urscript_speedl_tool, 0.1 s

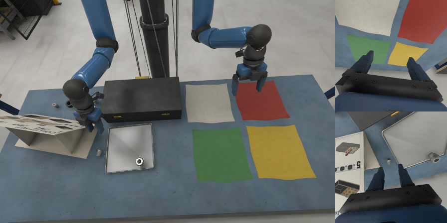R -348 634 242, -6 95 -30, 98 0 -18, 40. L 324 560 388, 14 94 -31, 99 -11 10, 94. Base. Camera 788, -3 89 46, 100 4 0

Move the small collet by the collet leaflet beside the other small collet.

speedl(in_tool([-0.086, -0.034, 0.194, 0.11, -0.18, 0.30]), a=5) # right
rq_move(147) # right
speedl(in_tool([0.000, 0.000, 0.000, 0.00, 0.00, 0.00]), a=5) # left
rq_move(0) # left
set_base([0.000, 0.000, 0.00])
